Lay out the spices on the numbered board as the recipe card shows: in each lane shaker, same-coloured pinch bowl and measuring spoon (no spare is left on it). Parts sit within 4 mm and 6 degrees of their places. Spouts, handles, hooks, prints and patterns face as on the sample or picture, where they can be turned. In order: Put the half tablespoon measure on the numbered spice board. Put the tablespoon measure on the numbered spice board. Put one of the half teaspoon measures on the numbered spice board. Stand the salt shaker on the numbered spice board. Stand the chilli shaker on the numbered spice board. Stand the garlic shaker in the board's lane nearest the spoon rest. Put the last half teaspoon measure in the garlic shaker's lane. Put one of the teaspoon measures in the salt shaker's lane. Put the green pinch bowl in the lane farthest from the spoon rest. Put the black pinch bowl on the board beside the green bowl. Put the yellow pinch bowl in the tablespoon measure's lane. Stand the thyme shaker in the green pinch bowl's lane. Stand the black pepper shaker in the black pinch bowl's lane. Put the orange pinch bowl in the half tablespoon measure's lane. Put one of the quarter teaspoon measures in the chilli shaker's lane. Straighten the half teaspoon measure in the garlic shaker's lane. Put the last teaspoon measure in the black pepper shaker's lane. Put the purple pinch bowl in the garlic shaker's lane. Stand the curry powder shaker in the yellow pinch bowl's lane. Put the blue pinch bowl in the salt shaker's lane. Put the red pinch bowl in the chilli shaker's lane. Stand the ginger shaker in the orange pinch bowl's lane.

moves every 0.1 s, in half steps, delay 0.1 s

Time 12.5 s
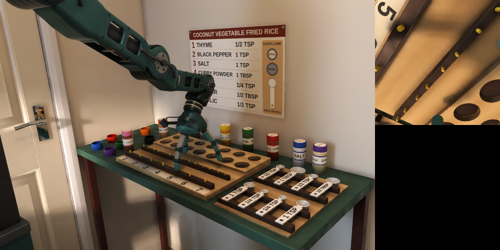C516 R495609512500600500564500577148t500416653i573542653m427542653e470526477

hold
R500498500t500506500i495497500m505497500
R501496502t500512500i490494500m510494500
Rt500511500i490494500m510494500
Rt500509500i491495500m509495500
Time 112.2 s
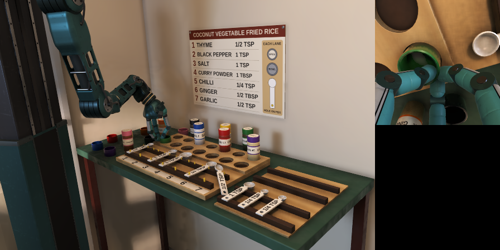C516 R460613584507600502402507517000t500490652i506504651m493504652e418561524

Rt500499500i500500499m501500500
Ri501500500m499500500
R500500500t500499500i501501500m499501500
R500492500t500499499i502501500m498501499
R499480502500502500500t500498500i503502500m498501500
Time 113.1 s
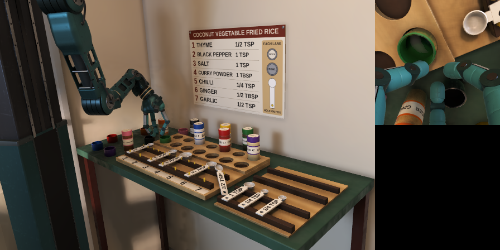C516 R457607588505600501404505527026t500476652i517510651m482510652e419559528

R458502561500538508500t500487500i514508500m486508500
R464516551500532506500i508505500
R476522535499522504500
R486524518499512502500
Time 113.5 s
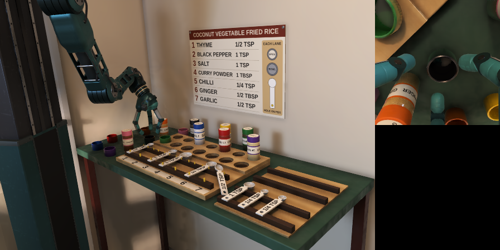C516 R449609601501600500414501550060t500461652i533519652m467519652e420553543

R495520505501506502500
hold
hold
R500500500
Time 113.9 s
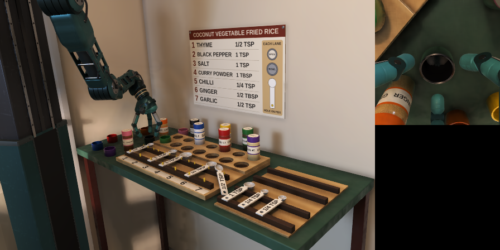C516 R448612602500600500416500554062t500461652i533519652m466520652e420551547

hold
hold
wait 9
R500512500t500505500i496498500m504498500
R501524502
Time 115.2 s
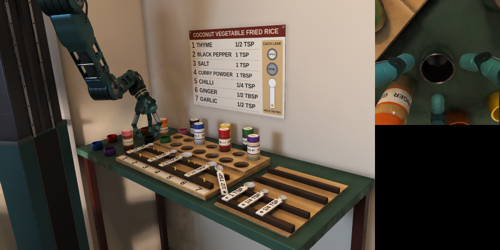C516 R448613602500600500416500554062t500461652i533519652m466520652e420551547

R501526502i496498500m504498500
R500522500t500505500i496498500m504498500
R499512498i496498500m504498500
Rt500504500i496498500m504498500
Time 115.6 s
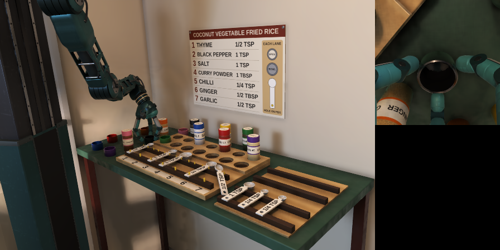C516 R448618602500600500416500554050t500467652i529516652m471517652e420550548

Rt500505500i496498500m504498500
Ri499499500m504498500
Rt500501500m501500500
R500502500t500505498i492495497m507496497
Rt500511496i485491494m514492494
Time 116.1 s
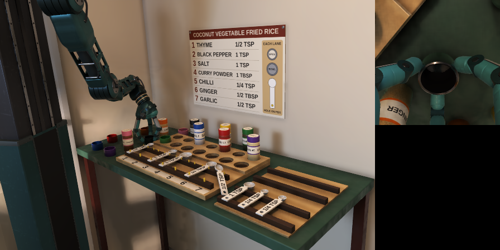C516 R448618602500600500416500554045t500470653i527516653m473515653e420550547

Rt500515494i481489491m518490492
R502496499
R505480495
R511462487499498498500i483490493
